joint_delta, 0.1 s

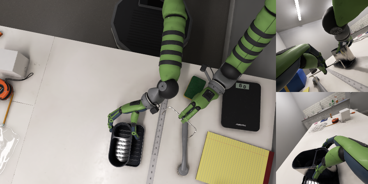R joints -51 108 -97 49 33 55 142, 874 17 107, 80 -3 -60, -9 -99 -7, 90, tips 16 -5 144, 23 99 144, 6 100 144. L joints 10 44 -7 105 -53 -53 10, 767 227 122, 60 -34 -73, -63 37 -69, 0, tips 16 -35 146, 24 -49 144, 7 -50 144. Torso joints 524. Camera 883 56 1029, -19 -3 -98, -20 98 1

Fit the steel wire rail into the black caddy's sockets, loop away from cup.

R462471570638534314355485t500522502i498469497m500478497 L494503502500509503494500t502483498i498510495m500506497
